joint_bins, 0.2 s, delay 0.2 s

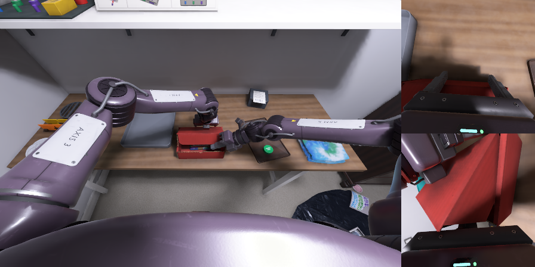R joints 88 50 -123 103 -16 18 -38, 461 -63 101, 6 74 -67, 7 -67 -74, 0. L joints 88 0 -116 64 -56 -15 -23, 613 -27 79, 42 0 -91, 0 -100 0, 97. Torso joints 777. Base. Head 0 54. Camera 129 -2 678, 58 0 -82, 0 -100 0

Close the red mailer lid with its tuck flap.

126 135 126 138 138 113 111 0 128 130 122 140 137 105 135 226 128 128 128 128 128 128
